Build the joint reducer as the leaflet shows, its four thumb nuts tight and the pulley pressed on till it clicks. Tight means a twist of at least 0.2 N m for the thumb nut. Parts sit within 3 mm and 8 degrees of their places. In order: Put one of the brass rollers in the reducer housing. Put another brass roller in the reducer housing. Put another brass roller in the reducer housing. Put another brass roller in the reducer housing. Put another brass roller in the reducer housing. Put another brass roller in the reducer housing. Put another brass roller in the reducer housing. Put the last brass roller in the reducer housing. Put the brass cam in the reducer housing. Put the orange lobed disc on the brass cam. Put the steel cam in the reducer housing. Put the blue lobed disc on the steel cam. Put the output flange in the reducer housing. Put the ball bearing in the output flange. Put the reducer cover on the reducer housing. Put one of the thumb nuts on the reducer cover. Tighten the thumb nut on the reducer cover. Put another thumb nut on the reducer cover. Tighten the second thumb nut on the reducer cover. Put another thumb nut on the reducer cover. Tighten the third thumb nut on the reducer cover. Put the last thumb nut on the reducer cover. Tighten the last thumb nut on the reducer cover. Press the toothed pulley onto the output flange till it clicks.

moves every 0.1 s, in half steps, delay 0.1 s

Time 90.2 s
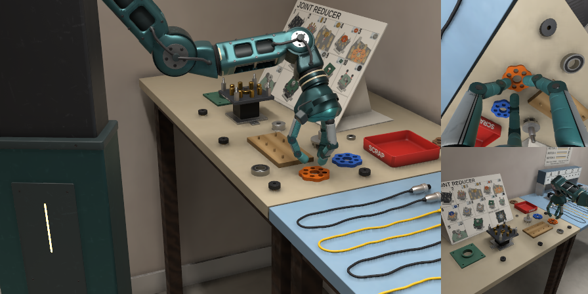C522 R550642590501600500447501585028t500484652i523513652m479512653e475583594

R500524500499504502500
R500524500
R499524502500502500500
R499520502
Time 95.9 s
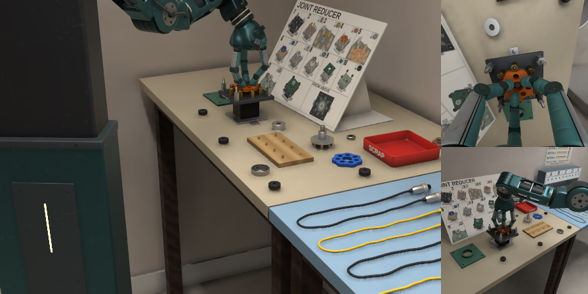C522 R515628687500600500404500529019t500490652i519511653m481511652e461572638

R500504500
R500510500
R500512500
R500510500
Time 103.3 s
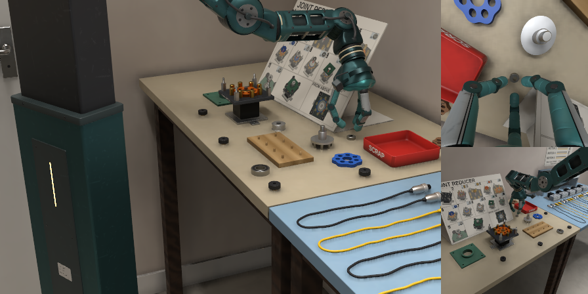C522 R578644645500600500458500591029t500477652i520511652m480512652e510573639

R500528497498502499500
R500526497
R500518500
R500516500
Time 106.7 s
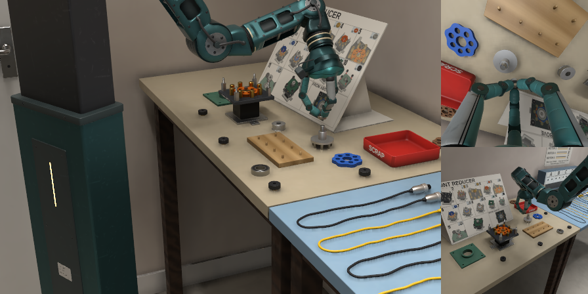C522 R557634643503600502470500595008t500489650i512507650m490506650e490589634

R495488536521524486500
R510494540522524484500
R515496539522524484500
R517494538521524486500
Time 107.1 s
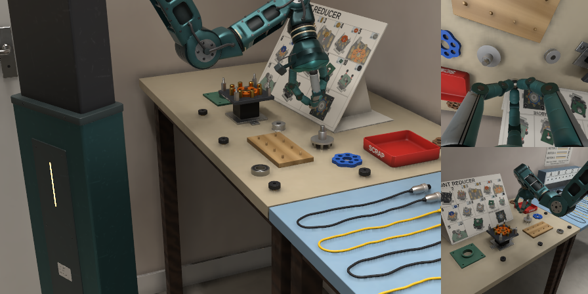C522 R555630650516598515486488598008t500489650i512507650m490506650e485591633

R515492536521524486500
R515490536524524485500
R515490534522524487500
R513490532521526489500
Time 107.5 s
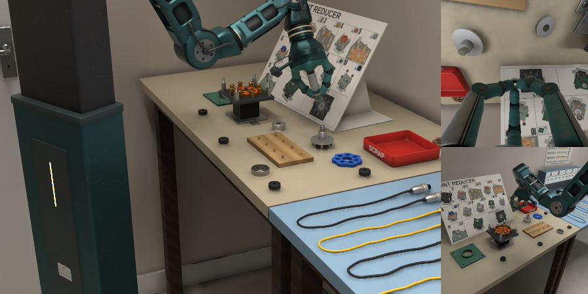C522 R558628659531592526502472596008t500489650i512507650m490506650e485591633

R511490531523526490500
R511490528522526491500
R511488526522526491500
R509486524522526494500
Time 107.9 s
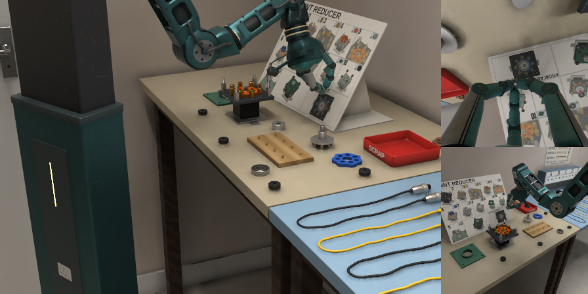C522 R561626666544584533518456588008t500489650i512507650m490506650e484591634

R506488522522526494500
R507488520521526496500
R505488519520526497500
R503486520520526497500
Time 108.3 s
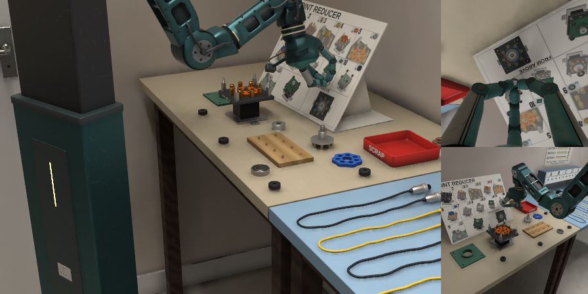C522 R563623671553577536530443577008t500489650i512507650m490506650e483592634

R502490517521526499500
R502490514521526499500
R500490513520526500500
R498492513519526502500
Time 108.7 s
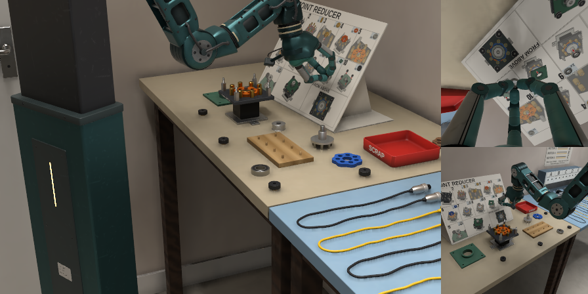C522 R564620675563569535545431557008t500489650i512507650m490506650e482592635

R496492512518526503500
R496492512518526503500
R494494511518526503500
R493496510518526506500
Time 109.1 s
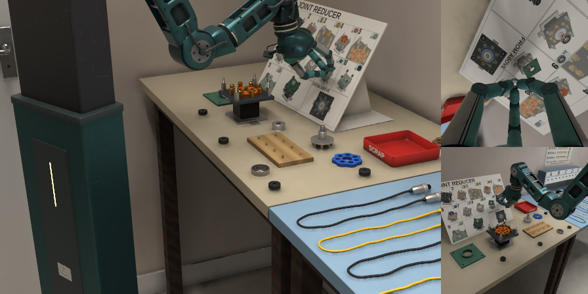C522 R564619677568567532555426539008t500489650i512507650m490506650e482592635

R491496508517526508500
R490496507517526508500
R490498507517526508500
R487500508516526509500
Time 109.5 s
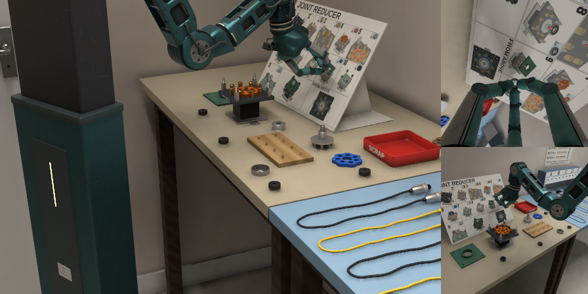C522 R562618679571566525565425514008t500489650i512507650m490506650e481592635

R485500506514526511500
R484500505516526512500
R481500505516528512500
R480502507515528514500
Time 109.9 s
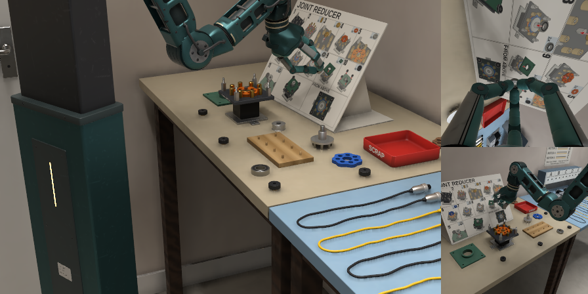C522 R559618681570569519571430491008t500489650i512507650m490506650e480592636

R477502507514526515500
R475502506514526515500
R472504507514526515500
R471504508512526517500
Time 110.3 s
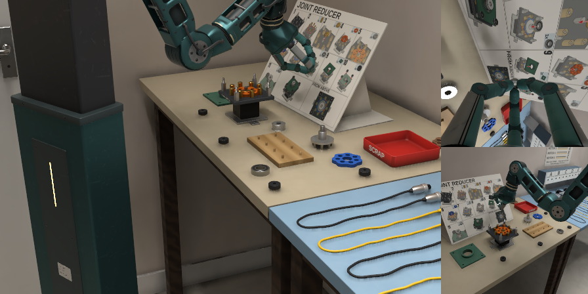C522 R554618682565575512574440469008t500489650i512507650m490506650e480593636

R470504507511526518500
R467502507510526520500
R464504508511526521500
R463504509510526523500
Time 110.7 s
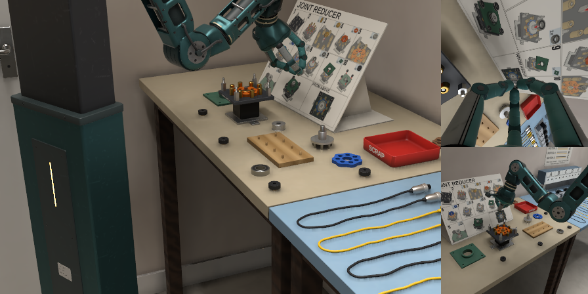C522 R546619683556583506573454449008t500489650i512507650m490506650e479593637

R460504507507526523500
R457502507507524523500
R456502509509524524500
R453500509508524526500
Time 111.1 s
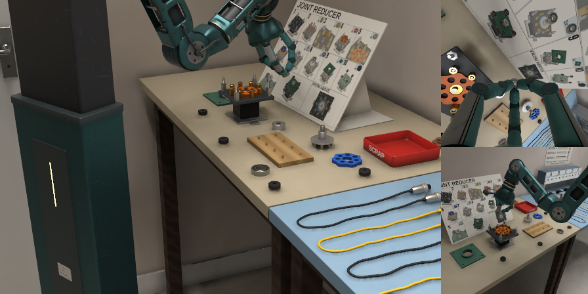C522 R537620685542591502568471433008t500489650i512507650m490506650e478593637

R451498508505524526500
R451498508504522528500
R448496508504522528500
R448496508501522528500
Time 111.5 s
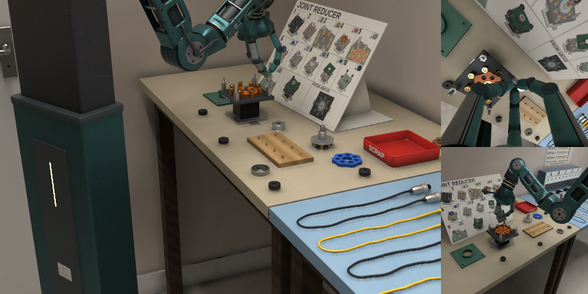C522 R526620687523597501559487420008t500489651i512507650m490506650e477593637

R451502508502522527500
R460510507501522521500
R472510504501516516500
R489504502500508507500
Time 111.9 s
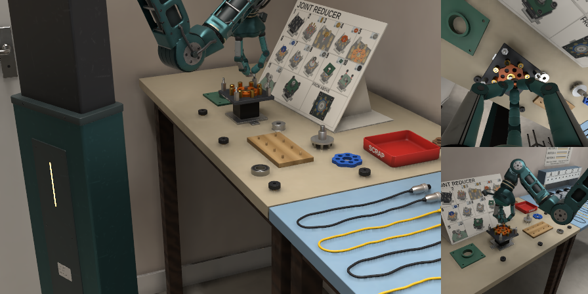C522 R515621688504600500546498411008t500489651i512507650m490506650e475594636

R498502499
hold
R500500500
R500508500500504500500
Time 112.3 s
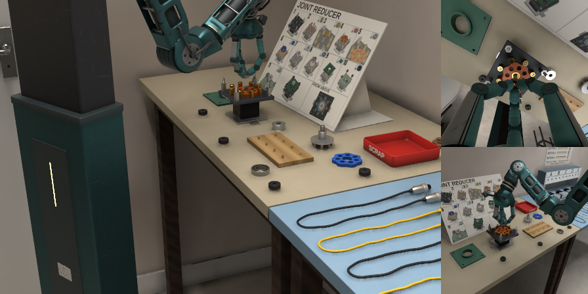C522 R513622689500600499543499410008t500489651i512507650m490506650e475594636

R500522500500508500500
R500524500500508500500
R500512500
hold
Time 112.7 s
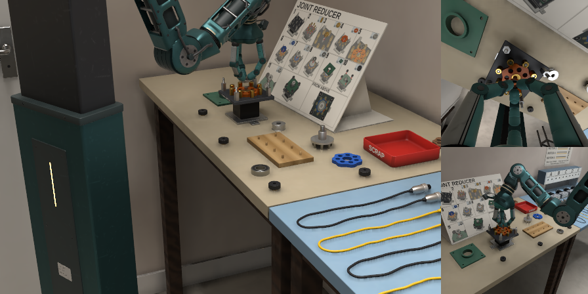C522 R513625689500600499539499408008t500489651i512507650m490506650e473595635

hold
R500508500503502500500
R500514500
R501514498500502500500
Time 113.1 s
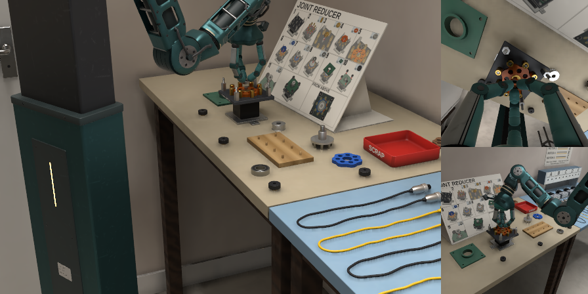C522 R513626689500600500538500407008t500489651i512507650m490506650e473595634

R501510498
R500510500
R500510500
hold
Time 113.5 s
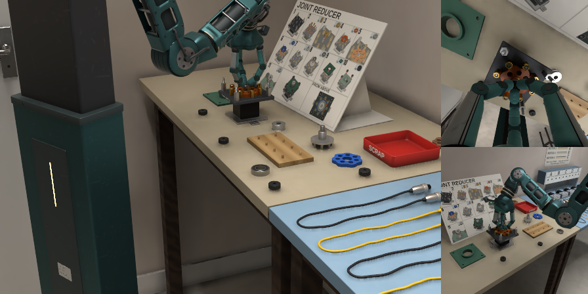C522 R513629688500600500537500407008t500489651i512507650m490506650e472596634

hold
hold
R500504500
R500508500
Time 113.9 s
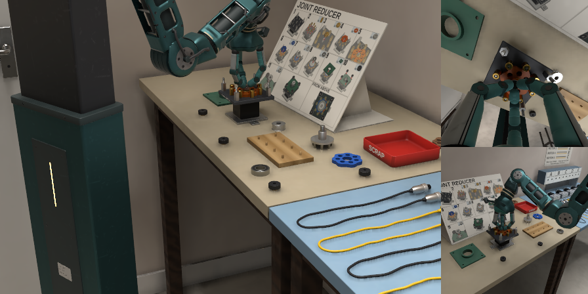C522 R513630688500600500537500407008t500489651i512507650m490506650e471596633

hold
hold
Rt500509495i487492492m513493492
R500500500t500501498i495497496m504498496
Rt500491501i505503501m494503501
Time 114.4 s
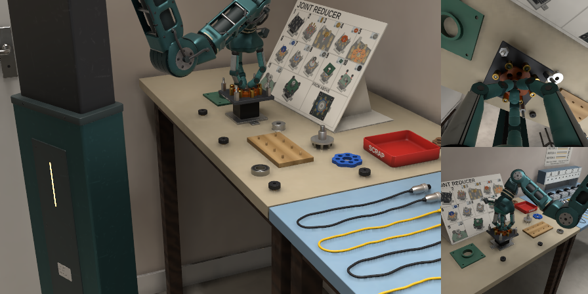C522 R513630688500600500537500407008t500489650i512507650m490506650e471596633

Rt500488502i509505502m490506502
R500498500t500488503i510506503m489506503
R500494500t500494501i506503502m494503502
R500488500t500499501
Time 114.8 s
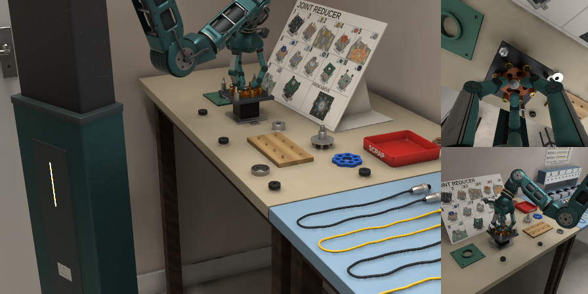C522 R513630688500600500537500407029t500477652i520511652m480511652e471596633

R501482498
R508472489t500501500
R517468475500502500500
R533482450500510500500
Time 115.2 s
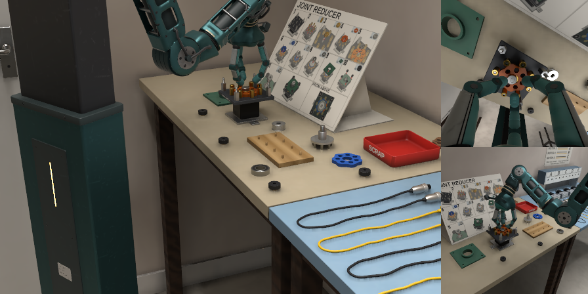C522 R514625687501600500537500407030t500477653i521512653m480512653e473595634

R548500426500518500500
R555512414499522502500
R558514411499522502500
R559516409500522500500
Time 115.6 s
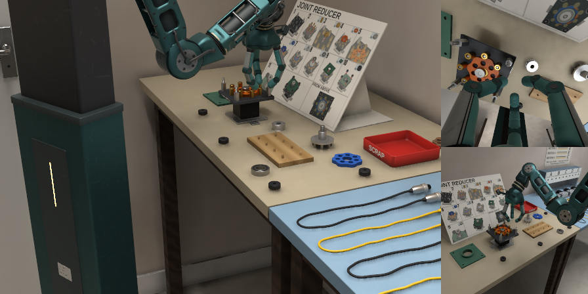C522 R525625671500600501524501403030t500477653i521512653m480512653e475596629

R559516409498524499500
R558516411498524499500
R558516411498522499500
R558516411498522499500
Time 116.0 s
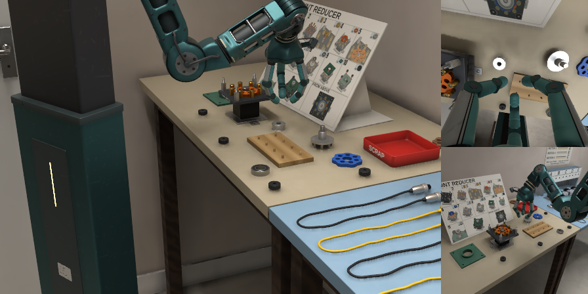C522 R538629651500600501506501400030t500477653i521512653m480512653e478595623

R559516412498522499500
R559516412498522499500
R562516412498522499500
R564520416498518499500
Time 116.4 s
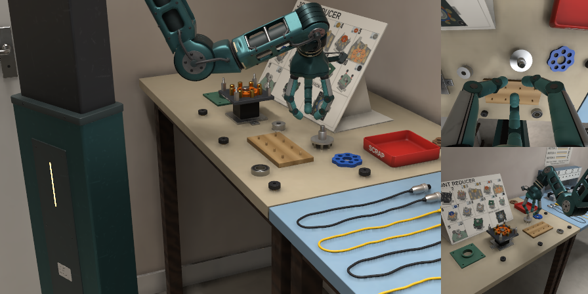C522 R551633631500600501489501401030t500477653i521512653m480512653e485593617

R568524421498514499500
R565524431500510500500
R558526444500508500500
R538528463
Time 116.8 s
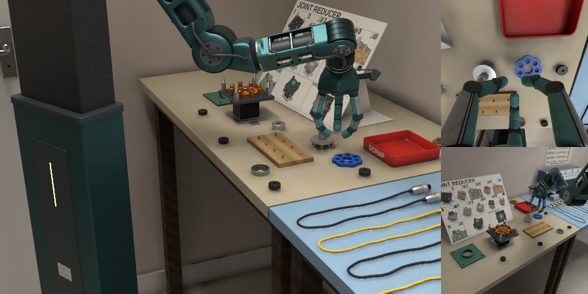C522 R566638614499600501479501402030t500477653i521512653m480512653e496587610

R518528483
R505518496
hold
R500500500
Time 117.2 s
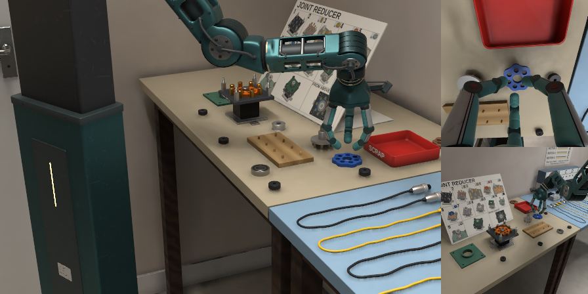C522 R570643611500600501478501402030t500477653i521512653m480512653e501583607

hold
Rt500507500i501501500m498501500
hold
hold
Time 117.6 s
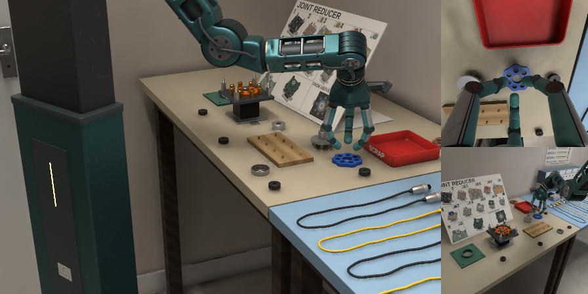C522 R570643611500600501478501402029t500481653i521512653m479512653e501583607

hold
hold
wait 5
R500510500498500499500
R500520500
